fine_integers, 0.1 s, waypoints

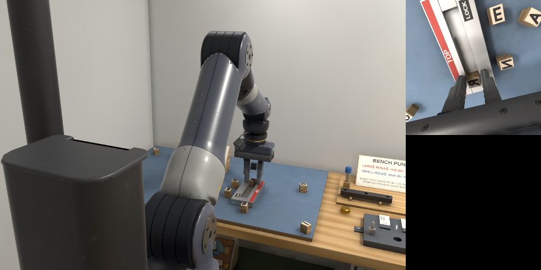R 594 33 47, 0 0 -100, -5 100 0, 27. Base. Camera -446 -283 537, 86 40 -31, 42 -91 0
59393,3341,4658,804,-31397,-46,2668,0,0,0

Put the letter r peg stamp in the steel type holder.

59375,3355,4651,799,-31430,-105,3379,3,2,0
